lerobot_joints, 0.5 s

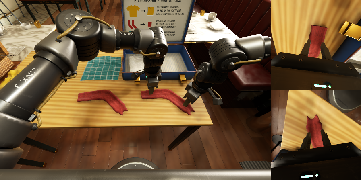R joints 111 39 -125 126 -61 -1 130, 437 -265 59, 4 4 -100, -67 74 0, 33. L joints 99 -13 -109 71 -70 15 90, 519 -82 59, 0 -5 -100, 100 8 0, 35. Torso joints 650. Base. Head 0 52. Camera 125 0 558, 61 0 -79, 0 -100 0
{"right_j1.pos": 110.6, "right_j2.pos": 38.7, "right_j3.pos": -124.9, "right_j4.pos": 125.7, "right_j5.pos": -61.0, "right_j6.pos": -0.9, "right_j7.pos": 130.2, "right_grip.pos": 30, "left_j1.pos": 98.6, "left_j2.pos": -12.7, "left_j3.pos": -108.7, "left_j4.pos": 70.8, "left_j5.pos": -70.0, "left_j6.pos": 14.7, "left_j7.pos": 90.0, "left_grip.pos": 32, "t1.pos": 649.7, "forward.pos": 0.0, "left.pos": 0.0, "turn_left.pos": 0.0, "pan.pos": 0.1, "tilt.pos": 52.1}

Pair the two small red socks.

{"right_j1.pos": 104.4, "right_j2.pos": 39.2, "right_j3.pos": -123.3, "right_j4.pos": 123.5, "right_j5.pos": -61.4, "right_j6.pos": -5.2, "right_j7.pos": 127.9, "right_grip.pos": 30, "left_j1.pos": 95.1, "left_j2.pos": -13.1, "left_j3.pos": -110.7, "left_j4.pos": 69.4, "left_j5.pos": -67.9, "left_j6.pos": 12.0, "left_j7.pos": 89.1, "left_grip.pos": 32, "t1.pos": 648.9, "forward.pos": 0.0, "left.pos": 0.0, "turn_left.pos": 0.0, "pan.pos": 0.1, "tilt.pos": 52.1}
